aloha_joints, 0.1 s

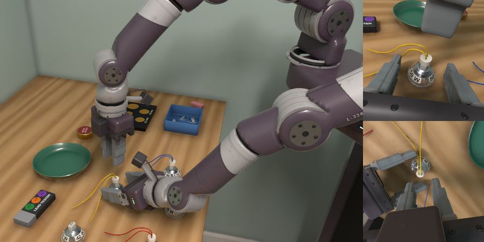R joints 8 56 22 60 0 41 -28, 562 -260 112, 1 0 -100, 34 -94 0, 29. L joints -31 92 20 33 126 39 31, 556 -242 33, 38 -83 -42, -91 -41 0, 70. Torso joints 804. Camera 767 422 654, -42 -74 -53, -89 45 6
[-0.539, 1.610, 0.341, 0.577, 2.195, 0.686, 0.534, 0.74, 0.141, 0.975, 0.385, 1.045, 0.005, 0.724, -0.487, 0.30, 0.804]

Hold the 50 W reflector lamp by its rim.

[-0.554, 1.730, 0.248, 0.499, 2.173, 0.643, 0.579, 0.74, 0.141, 0.975, 0.385, 1.045, 0.005, 0.725, -0.486, 0.30, 0.804]
